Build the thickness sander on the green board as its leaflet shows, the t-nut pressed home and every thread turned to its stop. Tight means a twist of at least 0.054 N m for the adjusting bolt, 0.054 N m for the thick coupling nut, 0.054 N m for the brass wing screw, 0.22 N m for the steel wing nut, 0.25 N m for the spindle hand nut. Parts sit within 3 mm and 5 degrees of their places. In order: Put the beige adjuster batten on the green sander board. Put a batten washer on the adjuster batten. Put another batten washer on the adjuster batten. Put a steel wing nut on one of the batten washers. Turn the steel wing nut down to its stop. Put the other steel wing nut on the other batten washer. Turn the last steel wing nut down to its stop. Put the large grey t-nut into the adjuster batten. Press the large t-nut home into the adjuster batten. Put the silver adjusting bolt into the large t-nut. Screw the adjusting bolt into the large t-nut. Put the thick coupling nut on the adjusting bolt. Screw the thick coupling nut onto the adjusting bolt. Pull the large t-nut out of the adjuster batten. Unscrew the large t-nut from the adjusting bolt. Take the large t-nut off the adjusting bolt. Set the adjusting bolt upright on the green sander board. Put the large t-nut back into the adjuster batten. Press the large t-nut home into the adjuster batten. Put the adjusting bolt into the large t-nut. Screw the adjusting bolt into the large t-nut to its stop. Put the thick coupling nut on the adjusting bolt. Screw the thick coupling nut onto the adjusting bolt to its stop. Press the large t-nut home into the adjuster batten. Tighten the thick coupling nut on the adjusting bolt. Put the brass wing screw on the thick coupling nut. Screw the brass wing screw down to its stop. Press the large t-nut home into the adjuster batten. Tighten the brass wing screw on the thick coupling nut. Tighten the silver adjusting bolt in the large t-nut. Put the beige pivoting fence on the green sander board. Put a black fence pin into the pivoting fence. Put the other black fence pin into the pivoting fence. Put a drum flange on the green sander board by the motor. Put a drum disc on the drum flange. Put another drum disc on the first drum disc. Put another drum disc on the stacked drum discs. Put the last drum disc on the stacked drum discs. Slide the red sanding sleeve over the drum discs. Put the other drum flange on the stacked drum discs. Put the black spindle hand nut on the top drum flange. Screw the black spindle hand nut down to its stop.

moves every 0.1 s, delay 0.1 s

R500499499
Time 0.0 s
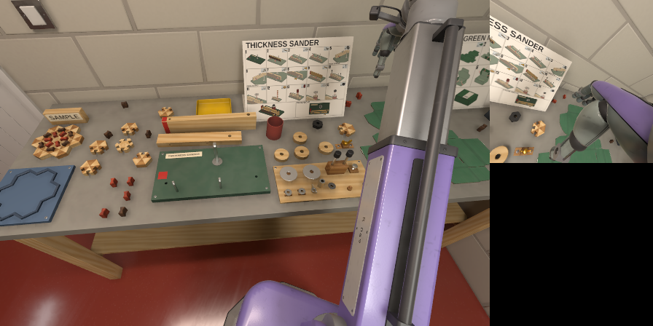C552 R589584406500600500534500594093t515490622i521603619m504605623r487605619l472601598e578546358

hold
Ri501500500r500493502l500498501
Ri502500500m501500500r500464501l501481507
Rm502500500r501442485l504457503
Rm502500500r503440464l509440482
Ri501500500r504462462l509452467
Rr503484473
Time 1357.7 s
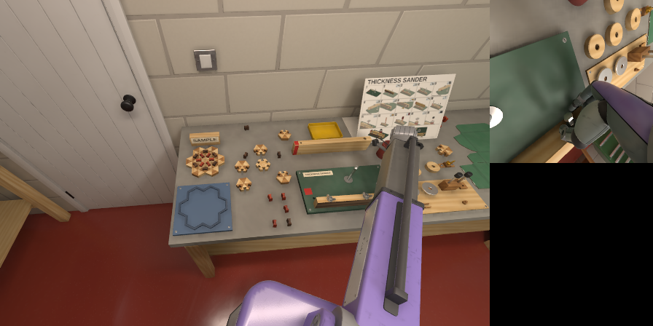C552 R631695366453566442578562507015t515523621i515571623m506535585r492531577l482532568e621639369

R502499499499501513500t500508501i500494500m500501501
R503500499499500511500t500509500i501490499
Rt500504500i500496500
Rt500503500i500498500
hold
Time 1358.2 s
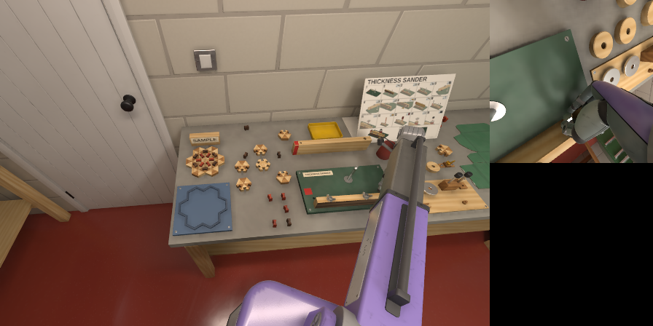C552 R631695366444559442570572506003t515532622i516564623m506537587r492531578l482532570e628640369

Ri501497500
R499499499500500496500t500503499i500497500
R497498499501500482500t501508497i501492498m500499497r500499497l501500498
R495496499503500467500t501513495i501488497m500498496r500499496l501499496
R493495498505501458500t502513495m500498496r500499496l502499496
R493496498507501455500t502512496m500498496r500499496l502499496
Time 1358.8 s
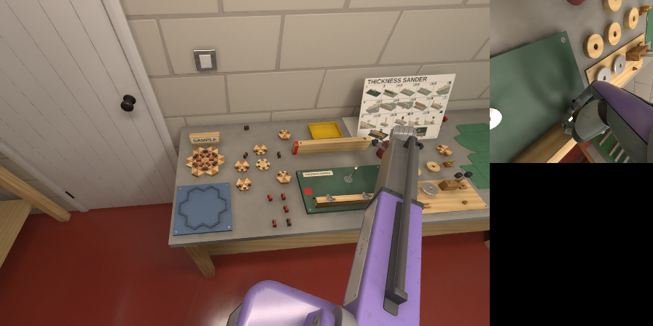C552 R631695366458570443584555506000t515534621i516562622m506536584r492531576l482532568e617639368

R493498498509500455500m500498496r500499496l501500496
R492499498510499454500i502489497m500499496r500499496l501499496
R492500498509499454500m500499496r500499496l501499496
R493501499507499457500m501499496r500499496l501500496
R495501500504499472500m501499496r500499496l500500497
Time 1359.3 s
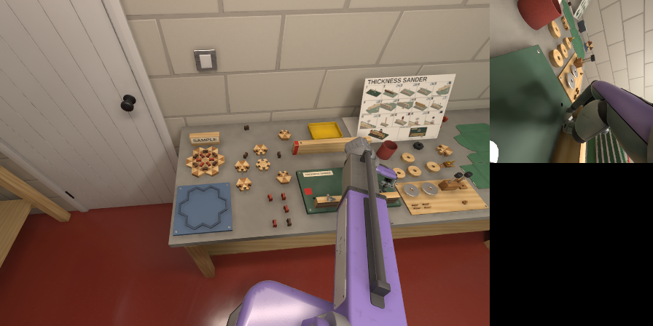C552 R630694365521586454598480507000t515535621i516562622m506533579r492529571l484530561e584649360

R498500500502499488500m500499496r500499496
Rm500499496r500500496l500500498
hold
Rm500500497r500500497
Rt501505498i501494499m500500499r500500499
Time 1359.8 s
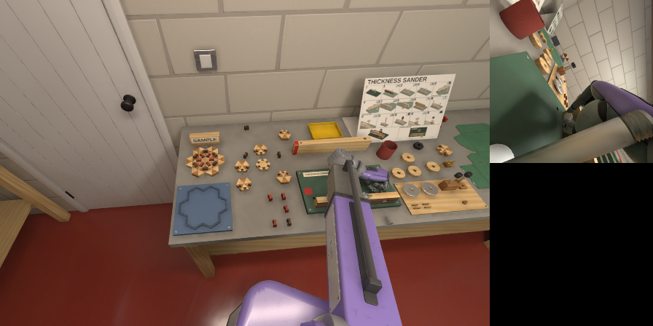C552 R629695366543580458590456507000t515535621i516562622m507532572r492528565l483530556e576657358

Rt500499500i500499500m500500501r500500501l500500501
R502499500498500511500i500501500m500500502
R505498500495501531500
R508498500492502546500t500499500i500501500
R510498501490501553500
R509500501490499553500t500495500i500504500m500500501r500500501l500500501
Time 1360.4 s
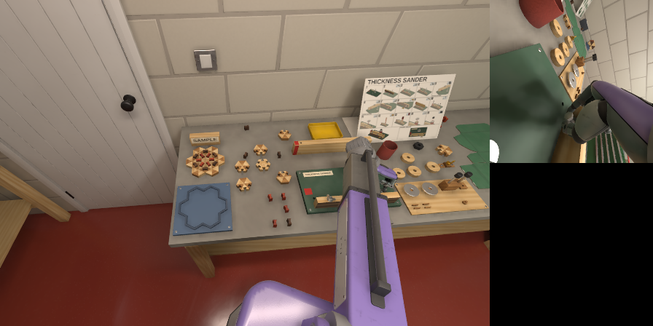C552 R630695365504587451600499507001t515533622i516565623m507532573r492528567l483530557e588646361

R509501501492499553500t500489500i499508500m500500505r499501505l500500502
R507500501495499543500m499503510r499501506l500501508
R504499500498500523500t500495500r499502508
Rr500502506l499501507
R499499498500500501500i500499500m500501503r500501503l499501504
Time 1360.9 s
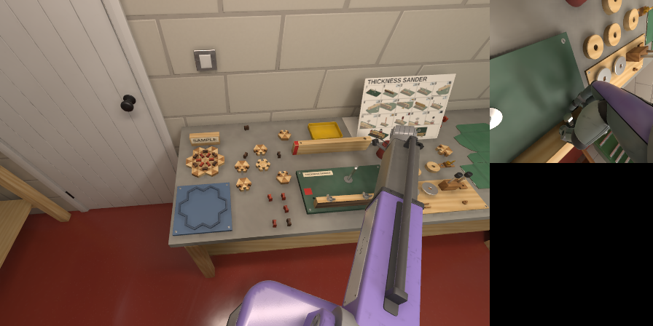C552 R631695366453567442579561506016t515523622i515573623m506534583r491530575l483531564e621639369

Rm500501503r500501502l499501505
Rl500501504
R501499499500500501500t501501500i500501500m500501502
R501500499499500508500t501505500i500498500
R502501499499501514500t500508500i500494500m500501501
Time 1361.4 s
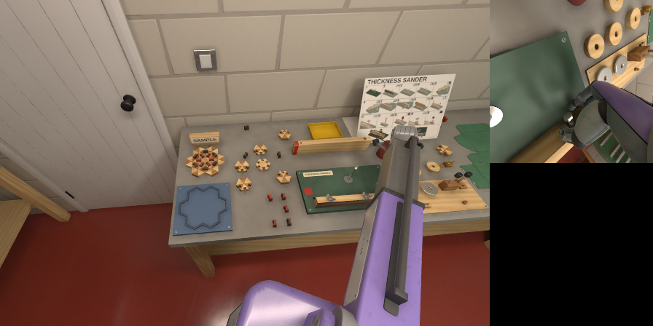C552 R631694366452566442578563506016t515523622i515573623m506536586r491532578l482532570e621639368

R502501499499501511500t500510501i500491500
Rt499503500i500492499
Rt500503500i500498500
Rt500502500i500499500
R500499499500500499500t500501499i500503500
R500498499501500496500t501507498i501495499m500499498r500499498l501500499
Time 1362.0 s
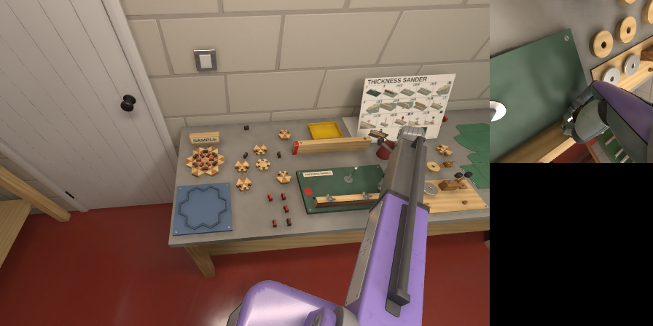C552 R631695366444559442570572505003t515532622i515565623m506536587r491532578l482532570e628640369

R498497499502500483500t501512496i501490498m500498496r500499496l501499496
R495496499503500468500t501514496i501488498m500498496
R493496499504500458500t501514495m500498496r500499496l502499496
R493497498507501455500i502488497m500498496r500499496l502500496
R493498498509500455500t502513496m500499496r500499496l501500496
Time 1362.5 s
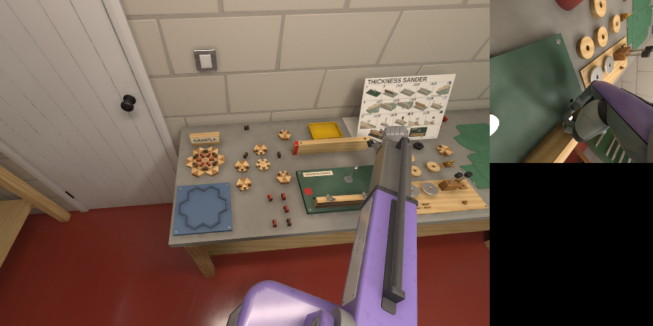C552 R630694366469577444591541506000t514535621i516562622m506534582r491530575l483531565e610639367

R492499498509500454500t502512497i501490498m500499496r500499496l501499496
R493501498508499455500m500499496r500499496l500499496
R493502498507498458500t502513495i502489497m501499496r500499496
R495501499505498471500t502510496i501493498m501499496r500499496l500500498
Rt502508497i501495499m500500496r500500496l500501499
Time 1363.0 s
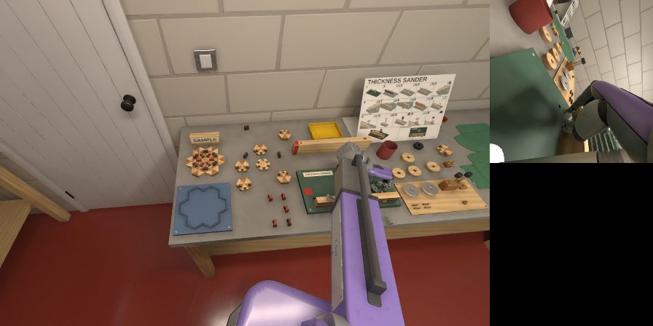C552 R629694365533583456594466507000t515535622i516562622m507532576r492529569l484530559e579653359

Ri501493499l500501501
Rt502513496i501488498
Rt502514495i502487497m500500498r500500497l501500501
Rt501507498i501494499m500500499r500500499
R501500499t501500500i500501500m500500501r500500501l500500499
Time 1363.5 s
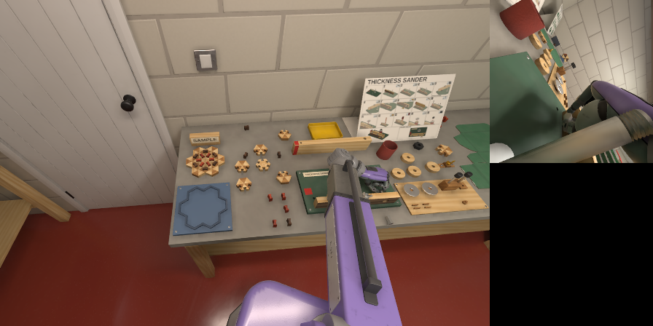C552 R629694366543580458589456507000t515535622i516562622m507532572r492529566l483531558e576657358

R503499499498501511500t500499500i500501500r500500501
R506499499495501531500i500502500m500500501
R508498500492501546500t500499499
R509498501490500552500t500499500i500502500
R509499502490500554500t500495500i500505500m500500501l500500501
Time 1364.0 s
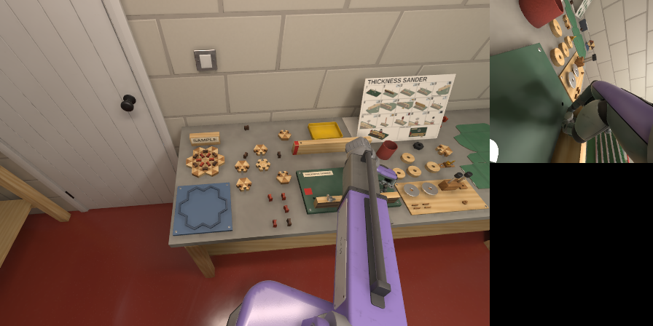C552 R630695365505587451600499508001t515533622i516565623m507532573r492529567l483531557e587647361

R509501501492499554500t500491500i499507500m500501503r500501505l500500506
R507500501495499543500t500492500i499505500m500500507r500502507l500500509
R504499500498500523500t500496500i499502500m500502509l500500505
Ri500499500m500502506r499501506l500500505
Rt500501500m499503506r499501503l500500504
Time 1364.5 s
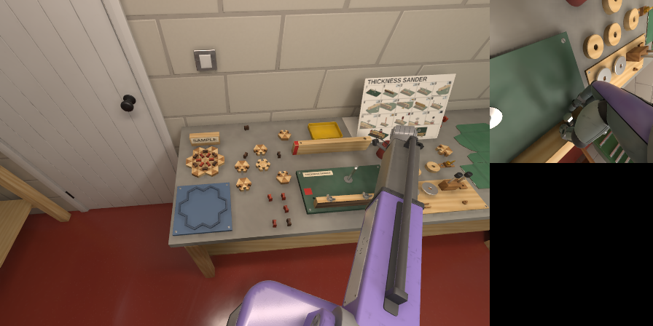C552 R631694366453567442579561506013t515524622i515571623m507533581r492530574l483531564e621639368

R500499498500500500500m499501503r500501503l499502506
Rm500501503l500501503
R500500499m500501502r500500501l500501502
Rm500501502l500501502
hold
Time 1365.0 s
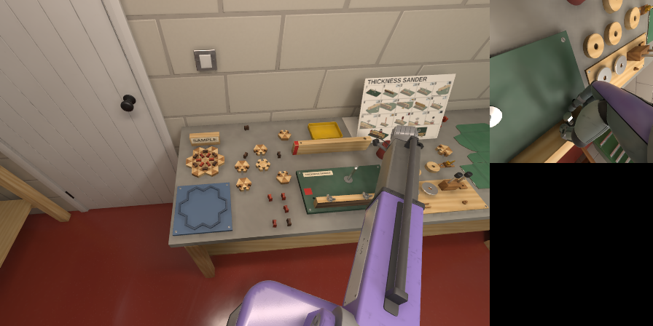C552 R631695366452566442579562506013t515525622i515570623m506536586r491531578l482532569e621639368

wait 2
R499500500
hold
R500499499
hold
R500499499500500501500t500502500i500501500
R501499499499500508500t500505500i500498500
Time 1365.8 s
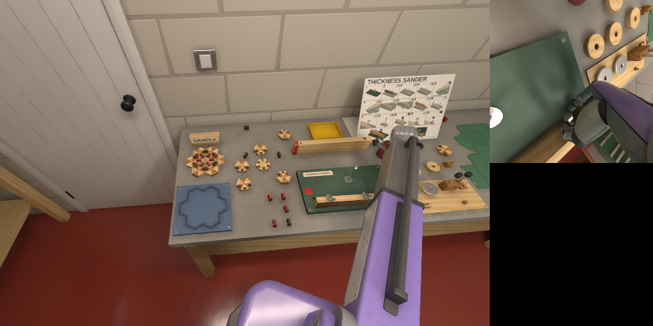C552 R631695366452566442579561506013t515525622i515570623m506536587r491531579l482533570e621639368

R502500499499500514500t500505500i500494500
R503500499499500511500t500505500i500491499
Rt500504500i500497500
Rt500503500i500498500
R499498499500500497500t500502500
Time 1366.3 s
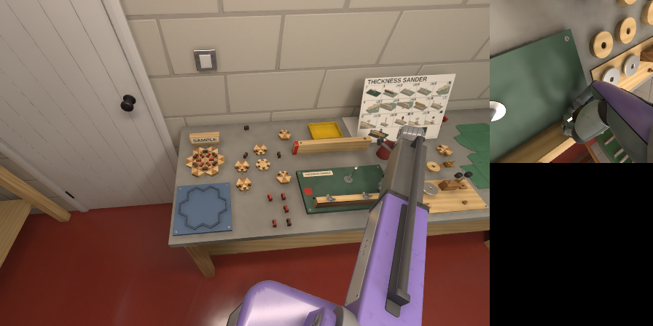C552 R631695366444559441570572505003t515532622i515564622m506536587r491531579l482533570e628640370

R498497499502500483500i500497500
R495496498503500467500t501505498i501496499m500500499r500500498l500500499
R493495498505500457500t501511496i501491498m500499496r500499496l501499497
R492496498507500455500t501514495i502488497m500498496l501499496
R492498498509500455500t501512496i502487497m500498496r500499496l502499496
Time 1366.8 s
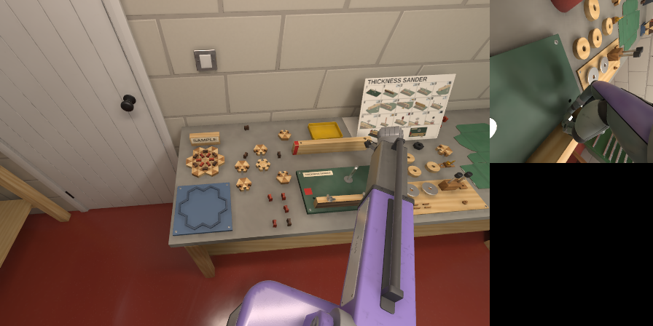C552 R630694366475580445594534507000t515535621i516563622m506536584r491531577l482532568e610639367

R492499498510500455500m500498496r500499496l502500496
R492500498509499454500m500499496r500499496l501500496
R493501499507498457500m501499496r500499496l501499496
R495500499505498471500t501510497i501490498m501499496r500499496l501499496
Rt501507497i501492498m500499496r500499496l501500496
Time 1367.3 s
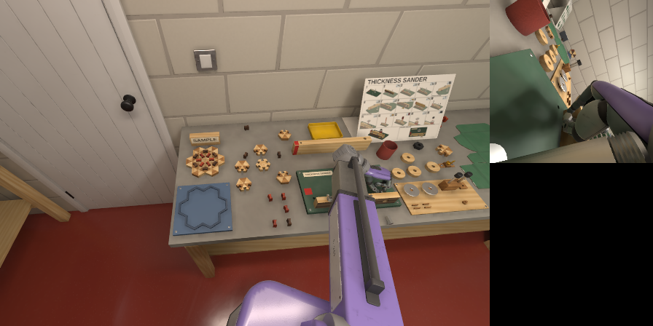C552 R629694365539581457592461508000t515535621i516562622m507533578r492529571l484531562e579653359

Rt501505498i500495499m500499496r500499496
R500500500t500504499i500497500m500500497r500500496l500500499
Rt501503499i500499500m500501499r500501498l500500502
Rt500502500i500499500m500500501r500501500l500500501
R500499499t501500500i500499500r500500501
R502498499498500511500t500499500i500499500
R506498499495501531500i500499500
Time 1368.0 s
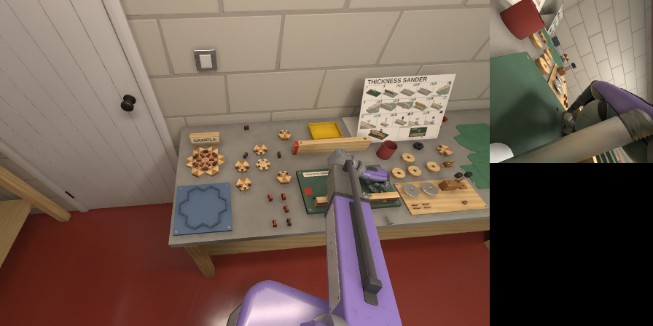C552 R629694365543580458590456508000t515533622i516563622m507533575r492529568l484531559e576657358

R509498500492502546500t500499500i500501500
R509499501490501552500t500498500
R509500502490499554500t500495500i499505501
R509501501492499554500t500493500i499506501m500501504r500501503l500500502
R507500501495499543500t500496500m500500506l499501509
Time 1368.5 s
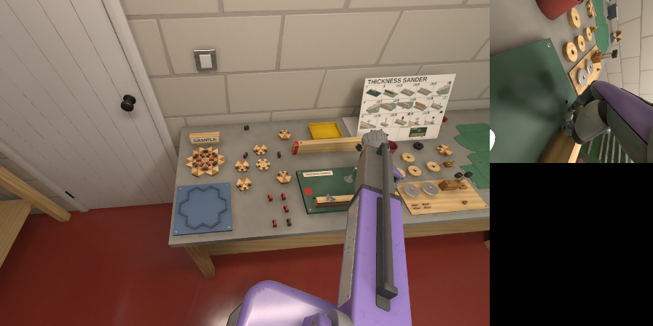C552 R630695365481582446596527508003t515530622i515566623m507532575r492529569l484531559e603640365

R504499500497500523500i500501500m500500506r500501503l499501508
R501498499499500507500m500501505r500501503l499500504
Rr499501503l500501502
Rm499501502r499501503l500501502
Rm499501502r499501503l500501502
